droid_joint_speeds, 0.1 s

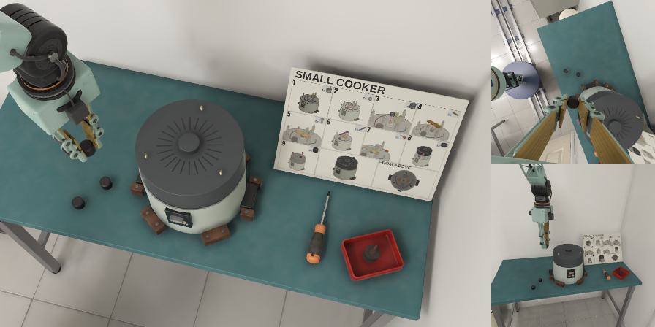R joints 22 21 116 0 42 -84, 619 -237 1110, 1 0 -100, 88 -47 1, 28. Torso joints 146. Base. Camera 168 -679 2141, 43 10 -90, 24 -97 0

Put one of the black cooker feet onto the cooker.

[0.13, 0.07, -0.37, -0.01, 0.32, -1.53, 1.00, 0.000, 0.000, 0.000, 0.00]
